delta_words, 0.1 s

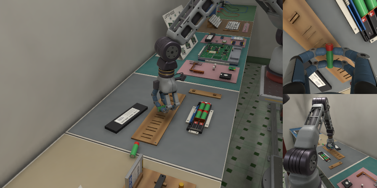R 91 540 846, 0 100 0, 48 0 -88, 12, tips 19 -15 130, 18 14 130, -18 14 130, -18 -14 130. Base. Camera 583, 0 49 87, 100 0 0

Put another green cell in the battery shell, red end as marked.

R right 56 near 30 ccw 15 tipright 1 close 12t500507496i500489493m500488493r500512493 B500500500
